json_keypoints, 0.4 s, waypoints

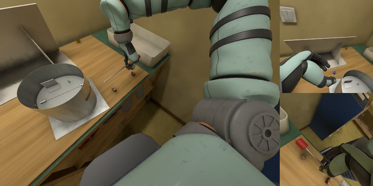R 460 -201 126, 32 12 -94, -88 -32 -35, 1, tips 13 32 104, 18 45 105, 3 46 105. L 455 233 284, 11 -74 -66, -93 -31 20, 27, tips 12 -20 105, 17 -59 105, 3 -59 105. Base. Head -32 49. Camera 161 -41 434, 39 -35 -85, -52 -84 11
{"right": {"points": [420.7, -214.9, 238.6, 469.0, -197.2, 129.7, 450.3, -203.9, 122.4], "thumb": [12.8, 31.6, 103.7], "index": [17.9, 45.1, 105.1], "middle": [3.1, 45.7, 104.9]}, "left": {"points": [441.9, 322.1, 363.5, 433.1, 225.8, 288.7, 476.5, 240.4, 279.4], "thumb": [12.4, -19.7, 104.8], "index": [17.4, -59.0, 105.4], "middle": [3.1, -59.0, 105.2]}, "base": [0.0, 0.0, 0.000], "head": [-0.566, 0.855]}

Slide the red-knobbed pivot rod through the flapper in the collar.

{"right": {"points": [409.4, -208.2, 223.9, 473.7, -193.7, 123.1, 456.6, -198.1, 113.6], "thumb": [12.9, 34.2, 102.9], "index": [17.7, 43.5, 104.3], "middle": [3.2, 44.7, 105.0]}, "left": {"points": [441.8, 322.2, 363.5, 433.2, 226.0, 288.7, 476.3, 240.5, 279.5], "thumb": [12.4, -19.8, 104.8], "index": [17.3, -59.5, 104.7], "middle": [3.1, -59.1, 105.1]}, "head": [-0.565, 0.855]}
